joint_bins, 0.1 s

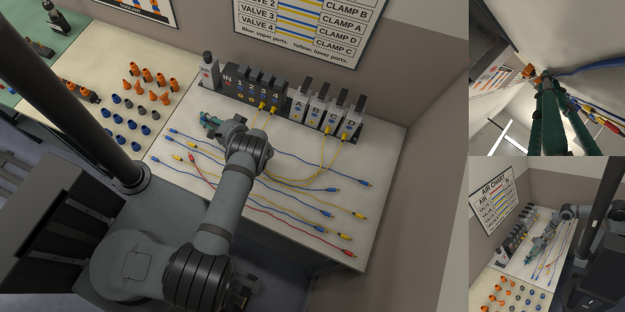R joints -15 -82 95 65 -53 -70 130, -94 525 21, -87 32 -39, 36 -14 -92, 23. Torso joints 876. Base. Camera 304 59 979, -22 35 -91, 90 43 -5

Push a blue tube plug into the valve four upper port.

128 128 128 128 128 128 128 0 128 128 128 128
